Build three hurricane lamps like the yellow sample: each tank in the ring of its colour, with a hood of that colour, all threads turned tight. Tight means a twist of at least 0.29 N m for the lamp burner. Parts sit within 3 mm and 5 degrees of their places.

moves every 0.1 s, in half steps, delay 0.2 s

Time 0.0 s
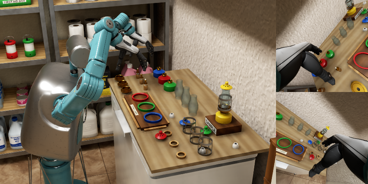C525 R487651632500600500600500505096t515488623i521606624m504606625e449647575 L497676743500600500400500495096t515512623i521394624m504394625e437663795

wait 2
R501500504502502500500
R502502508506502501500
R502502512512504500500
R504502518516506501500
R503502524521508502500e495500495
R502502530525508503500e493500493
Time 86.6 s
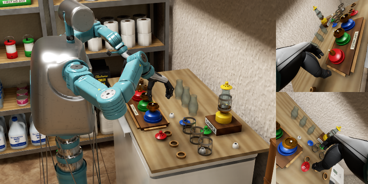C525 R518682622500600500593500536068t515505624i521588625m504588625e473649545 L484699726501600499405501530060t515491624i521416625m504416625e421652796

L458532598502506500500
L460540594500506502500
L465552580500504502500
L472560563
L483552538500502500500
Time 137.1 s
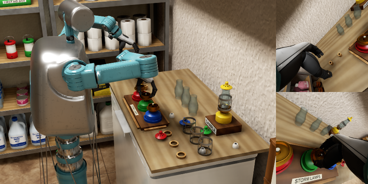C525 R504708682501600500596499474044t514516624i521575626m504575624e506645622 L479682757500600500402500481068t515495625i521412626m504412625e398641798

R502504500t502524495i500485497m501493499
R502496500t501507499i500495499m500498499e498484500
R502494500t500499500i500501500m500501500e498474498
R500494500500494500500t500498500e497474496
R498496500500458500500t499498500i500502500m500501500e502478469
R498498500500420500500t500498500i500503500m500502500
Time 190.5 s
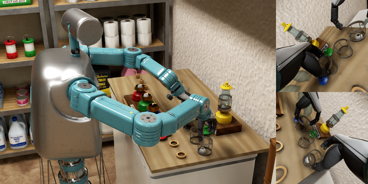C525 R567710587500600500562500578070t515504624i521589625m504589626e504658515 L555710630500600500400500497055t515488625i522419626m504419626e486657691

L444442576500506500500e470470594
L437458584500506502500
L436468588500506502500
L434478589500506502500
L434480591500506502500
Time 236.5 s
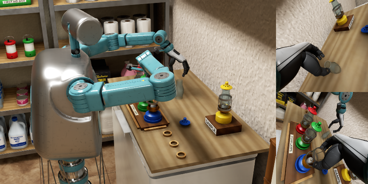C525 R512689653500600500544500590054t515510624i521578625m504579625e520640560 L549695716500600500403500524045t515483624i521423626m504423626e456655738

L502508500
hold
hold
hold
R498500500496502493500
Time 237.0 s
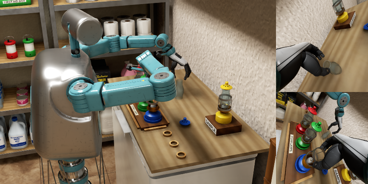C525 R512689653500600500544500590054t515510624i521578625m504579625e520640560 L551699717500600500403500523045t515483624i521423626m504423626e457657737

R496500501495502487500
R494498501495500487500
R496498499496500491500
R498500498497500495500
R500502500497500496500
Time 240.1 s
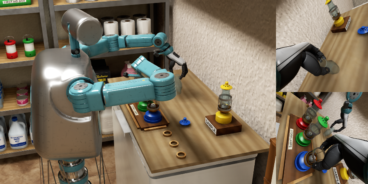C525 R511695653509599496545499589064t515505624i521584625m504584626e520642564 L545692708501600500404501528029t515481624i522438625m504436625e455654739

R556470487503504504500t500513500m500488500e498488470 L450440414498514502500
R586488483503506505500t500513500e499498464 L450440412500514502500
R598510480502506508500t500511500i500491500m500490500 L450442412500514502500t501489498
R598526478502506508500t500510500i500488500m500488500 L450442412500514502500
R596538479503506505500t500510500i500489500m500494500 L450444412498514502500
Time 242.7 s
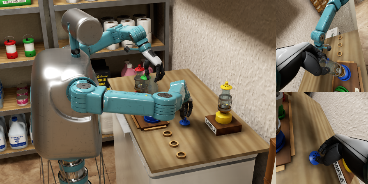C525 R551721646500600500552500585018t515530624i521563625m504564625e520659556 L513674651497600500417498555029t515481624i521438626m504436625e465641730

R500508500t500503501i500497501m500496501 L498538500
R500504500i500498501 L500528500
Rt500505500i500496500m500495500 L500518500
Rt500506500i500494500m500494500 L500512500
Rt499501500m500499500 L500508500
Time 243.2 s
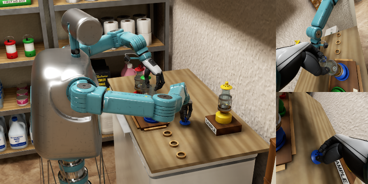C525 R551723646500600500553500585012t516533625i521560626m504559626e520661556 L513684651497600500417498555029t515481624i521438626m504436625e465648731

Ri500494500 L500504500
Rt500506498i500498499m500497498
Rt501511497i500497498m500495498
Rt501512496i499497498 L500500500
Rt501511497
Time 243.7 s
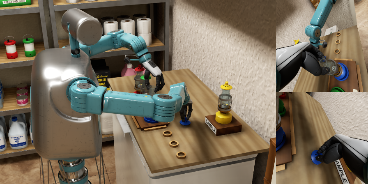C525 R551723646500600500552500585008t515534625i521556625m504558626e520661556 L513685651497600500417498555029t515481624i521438626m504436625e465648731

Rm501494498
Rt501509498i500495499 Lt500495499i500504499m500501500
L500498500t500501500i500501500m500501500
Li500499500m500499500
Lt500501500i500498500m500498500
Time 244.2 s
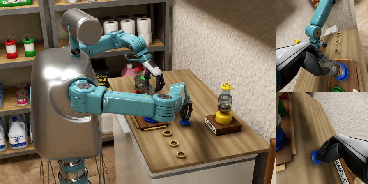C525 R551723646500600500552500585007t516536625i521555626m504559626e520661556 L513685651497600500417498555030t515482624i521437626m504436625e465648731

Lt500501500i500497500m500497500
Lt500502500i500497500m500497500
L500484500t500507500i500488500m500489500
L498458502t500509500i500485499m500486500
Rt501511497i499496498 L489440518500496500500t500502500i500493499m500494500
Rt501512496i499495498m500494497 L473438548500488500500t500504500i500493500m500494500
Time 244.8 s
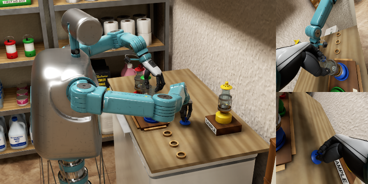C525 R551723646500600500552500585007t516535625i521555626m504558626e520661556 L513684651497600499417498555039t515485624i521432626m504431625e465648731

R500486500t501513496m500493497 L456452576500482500500t500508500i500491500m500492500e434474550
R498460500 L447472590500478500500t500514500i500485500m500485500e414482560
R498428502t500509497i500496498m500494498 L443484595502476500500t500517500i500483500m501483500e406498560
R494406501 L442490597502476500500m501487500e397506555
R490390502 L442490599500476500500t500504500e389508547
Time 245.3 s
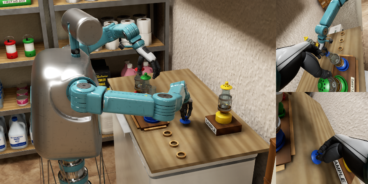C525 R551720646500600500552500585006t516536625i521555625m504558626e520659556 L505671665498600499411499545067t515496625i522414626m504415626e452641740

R486388503500498500500 L444490599500476500500t501498500e387512537
R478388504t500510497i499496499 L444488597502476500500e383510529
R468392504502498500500t500509497m501494497 L442490597502476502500
R453400507502498498500i499497499 L442490597500476502500
R439410510502496498500t500508498 L444490597500476500500
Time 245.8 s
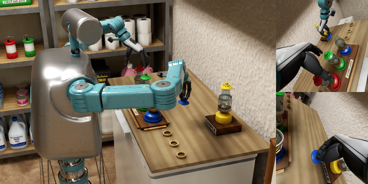C525 R547690646501600501552499586006t516536625i521555625m503558626e520642554 L488668693500600499403500523088t515505625i522402626m504402626e417644752

R422428516502494498500e491450504 L444490597502476500500
R405450517504494497500 L442490597502476502500
R398470518505494495500 L442488597502476502500
R402482518505494495500t500511497i500496499 L444488597502476500500
R419492514502494498500t500512496i500495498m500493497 L445500595502478500500e425524470
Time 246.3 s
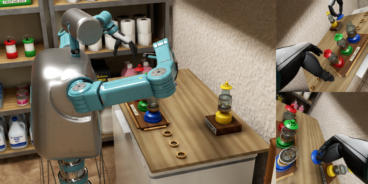C525 R530672649503600503548496587006t516536625i521555625m504558626e518632554 L474666716500600499400500503088t515505624i522402626m504402626e393648750

R445498509502496500500 L449520590500478500500e428524465
R469504506 L459546571500482500500
R486506503500498500500t500508497i500498499 L474572544502490502500
R494506499 L488574521502496502500
R500504500 L497556507
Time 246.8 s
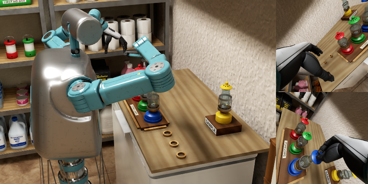C525 R512669653506600506545492589005t516537625i521554625m503558626e517629557 L460669739501600499401500484088t515505624i522402626m505402626e372653741

Rm501494497 L500532502
L500518500
L500508500
hold
L500500500
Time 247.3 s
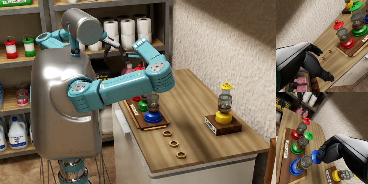C525 R511670653506600506544492589005t516536624i521555625m503558626e517629557 L459682742500600500402500482088t515505624i522402626m505402626e366654737

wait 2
R496512499501500496500
R494526499502500491500
R494530499500500492500t499508498m501493497
R498526500
R500520500
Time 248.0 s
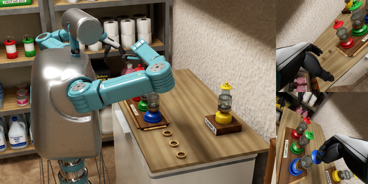C525 R511673652509599506544490589005t516536624i521555625m504558626e517630557 L459682742500600500402500482088t515505624i522402626m505402626e366654736

R500514500
R500508500
R500504500e500496498
hold
hold
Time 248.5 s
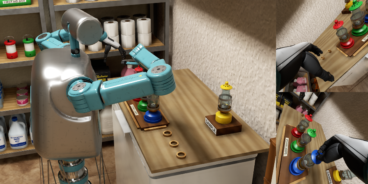C525 R511678652511599506544490589005t516536625i521555625m504558626e518632558 L459682742500600500402500482088t515505624i522402626m505402626e366654736

hold
Rt499504499i500499500m500496499
R500498500t500501500i500499500m500499500
Rt500499500i500501500m500501500
Rt500498500i500502500m500502500
Rt500498500i500503500m500502500
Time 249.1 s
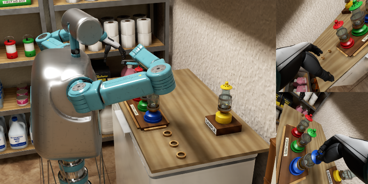C525 R511678652511599506544490589007t516535625i522555625m504559627e518632558 L459682742500600500402500482088t515505624i522402626m505402626e366654737

R500496500t500497500i500504500m500503500
R501476496t500492499i500509500m500507499
R503456485500504500500t500499500i500503501m500500499
R513458453498514502500t499496500i500507501m500504499
R522472418499524504500t499492500i500509500m500507499
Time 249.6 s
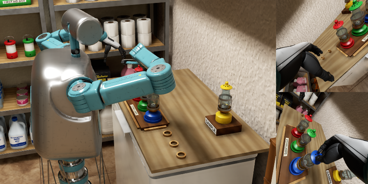C525 R511674652511599506544490589019t516530625i522562625m504565626e517629556 L459682742500600500402500482088t515505624i522402626m505402626e366654737

R529490398499528504500t499486500i499515500m500514500e480494412
R528504396497528505500t500483500i499518500m500517500e477500407
R528512396497528505500t500482500i500518500m500518500
R529516398497528505500t500481500i500518500m500518500
R528518396497530505500t500483500i500515500m500516500
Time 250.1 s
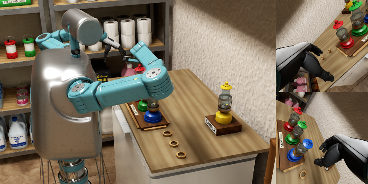C525 R517670629508600503563492578050t515515625i521580626m504580626e512629534 L459682742500600500402500482088t515505624i522402626m505402626e366654736

R528518396499530504500
R529516398499528504500t500495499
R529518398499528506500e446526421
R529520398499528506500e441524428
R527520399499528504500
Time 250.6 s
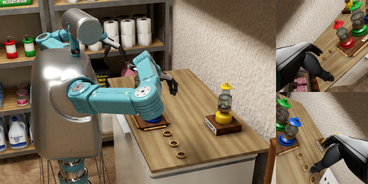C525 R524674605505600501579495561087t515496625i521598626m504598626e504635516 L459682742500600500402500482088t515505624i522402626m505402626e366654736

R524520405499526504500
R522522418499524504500
R517520442498518502500
R509514465498510500500
R505510485498504500500
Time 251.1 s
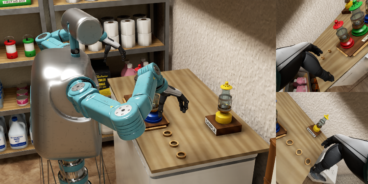C525 R531680578500600501592499538088t515495624i521598626m504598626e487644498 L459682742500600500402500482088t515505624i522402626m505402626e366654736

R503508493
hold
hold
hold
hold
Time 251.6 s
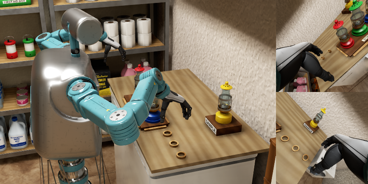C525 R532682575500600500593500536088t515495624i521598626m504598626e485645497 L459682742500600500402500482088t515505624i522402626m505402626e366654736

hold
R500500502
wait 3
L517494484t500494500i499505500m500505500e521502514
L538486466500504500500t500489500i499510500m500510500
L557478450500508500500t500489500i500510500m500511500
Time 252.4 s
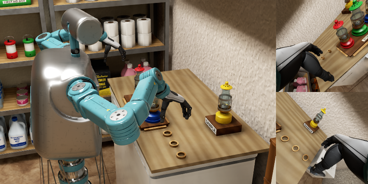C525 R532682575500600500593500536088t515495624i521598626m504598626e486645497 L460682741500600500402500482086t515504625i521403626m505403626e367654737

L567474438500508500500t500489500i500510500m500512500
L574470432500508500500t500489500i500510500m500512500
L576470432500510500500t500489500i500510500m500512500
L576472432500510498500t500490500i500511500m500513500
L574474432500510498500t500491500i500512500m500513500
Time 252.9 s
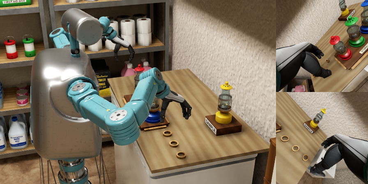C525 R532682575500600500593500536088t515495624i521598626m504598626e486645498 L475676727500600500401500488054t516488625i521418626m505419626e384650747

L569478437500508500500t500491500i500512500m500506500
L560484445500508500500t500491500i500507500m500505500
L543494461t500499499i500503499m500503499
L526500476500504498500t500495499i500506499m500505499e533490500
L512504489t499500500i500501500m499501500
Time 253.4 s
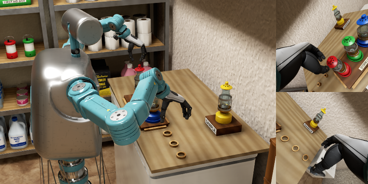C525 R532682575500600500593500536088t515495624i521598626m504598626e486645498 L494670710500600500400500496026t516474625i521434626m505433626e415646752

L505502495t500496500i500503500m500501500
R500500500 Lt500500501i500498500m500499500
Lt500499500
hold
Lt500499500
hold
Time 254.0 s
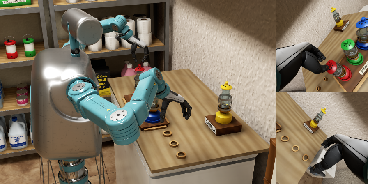C525 R532682575500600500593500536088t515495624i521598626m504598626e486645497 L496671709500600500400500497023t515473625i521435625m504435625e417645752

L500508500t500498500
L500520500t500494499i500503500m500502500
L500526500t500499500i501500500m499500500
L500526500t500496499i500503500m500501500
L500522500t500501500i500501500m500501500
L500516500t500497500i500502500
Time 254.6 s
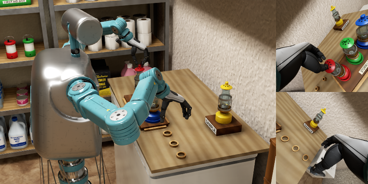C525 R532682575500600500593500536088t515495624i521598626m504598626e486645497 L496675709500600500400500497018t515469624i521436625m504436625e416646752

L500510500t500500501i500502500m500502500
Lt500497500i500505500m500505500
Lt500496500
L500502500t500495500i500505500m500505500
Lt499500500i500505500m500505500
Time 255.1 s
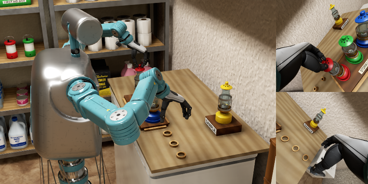C525 R532682575500600500593500536088t515495624i521598626m504598626e486645497 L496678709500600500400500497012t516467624i521440625m504439625e415647752

Lt500499500i500501500m500501500
Lt500494498i500502499m500500499
Lt501488497i499503498m500500499
Lt501487496i499506498m500502499
Lt501489497
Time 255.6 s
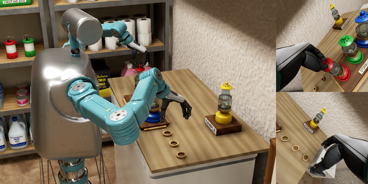C525 R532682575500600500593500536088t515495624i521598626m504598626e486645497 L496678709500600500400500497008t515465624i521443625m504441625e415647752

L498500502i500507498m500505499
L496500503m500505498
Lt500493498i500505498m500503499
hold
hold
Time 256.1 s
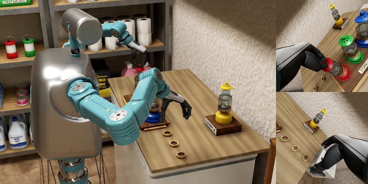C525 R532682575500600500593500536088t515495624i521598626m504598626e486645497 L495678709500600500400500497007t515464624i522444625m504442625e415647752

Lt500496499i500502499m500502499
L500500500t501500500i500500501m500501500
Lt500501500i500499500m500499500
Lt500502500i500499500m500498500
Lt500502500i500498500m500497500
L500494502t500503500i500497500m500497500
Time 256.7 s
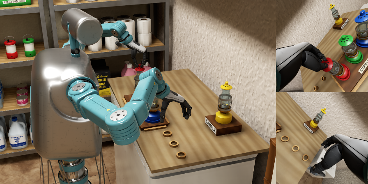C525 R532682575500600500593500536088t515495624i521598626m504598626e486645497 L495678709500600500400500497009t516466625i522443626m503441625e415647752

L497474505t500508500i500491500m500492500
L488454511500498500500t500501500i500497500m500499500
L462456534500496500500t500505500i499494500m501495500
L436472558500492500500t500508500i499491500m501492500
L420488571500490500500t500515500i500485500m501486500
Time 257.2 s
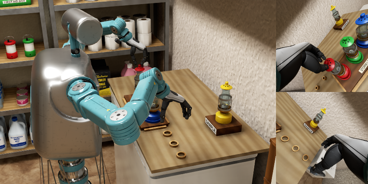C525 R532682575500600500593500536088t515495624i521598626m504598626e486645497 L494673710500600500400500497021t515471625i522436626m503435625e414646752

L419500573500490502500t500518500i500483500m500483500
L419508573500490502500t500519500i500482500m500482500
L421512573500490502500t500518500i500482500m500482500e393526466
L424514568500490500500t500515500i500485500m500485500e411528461
L433512560500490500500t500510499
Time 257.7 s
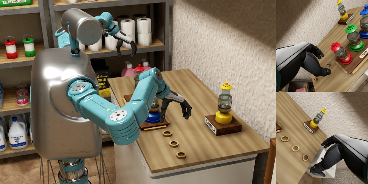C525 R532682575500600500593500536088t515495624i521598626m504598626e486645497 L475670727500600500401500489058t515489625i521417626m504416626e388649748

L452508544
L471506528500496502500
L485504515
L491502508
hold
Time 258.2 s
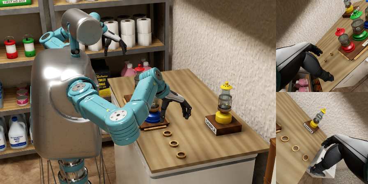C525 R532682575500600500593500536088t515495624i521598626m504598626e486645497 L460672741501600500402501482088t515505624i521402626m504402626e370654739

hold
hold
hold
hold
hold
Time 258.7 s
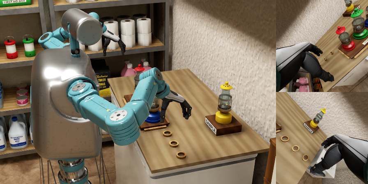C525 R532682575500600500593500536088t515495624i521598626m504598626e486645497 L459673742500600500402500482088t515505624i521402626m504402626e370654739

hold
hold
hold
hold
hold
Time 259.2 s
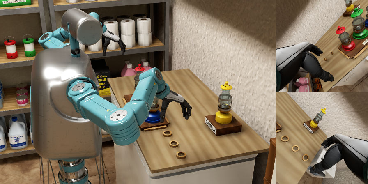C525 R532682575500600500593500536088t515495624i521598626m504598626e486645498 L459673742500600500402500482088t515505624i521402626m504402626e370654739

done
